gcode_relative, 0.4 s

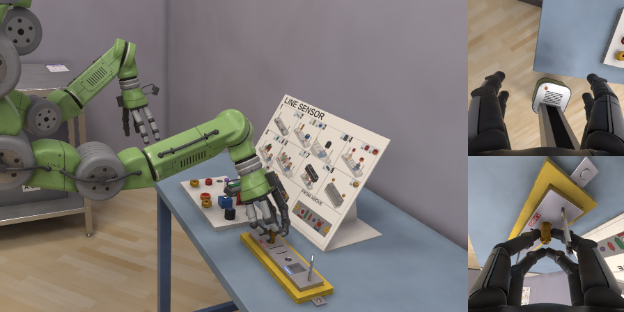R 635 -218 57, 34 -41 -85, 75 66 -3, 12, tips 18 -14 146, 18 14 146, -18 4 146, -18 -6 145. L 406 338 106, 19 -10 -98, 28 -95 15, 126, tips 18 74 147, 18 -74 147, -18 -74 147, -18 74 147. Base. Camera 231 -1022 598, 31 87 -38, 95 -31 6

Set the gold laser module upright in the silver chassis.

T1 G91 G1 X0.0 Y0.0 Z0.0 A0.0 B0.0 C0.0 S18.0
T1 M100 (thumb) -0.2 -9.9 2.0
T1 M100 (index) 0.0 13.7 3.7
T1 M100 (middle) 0.0 12.7 4.5
T1 M100 (ring) 0.0 -12.5 4.3
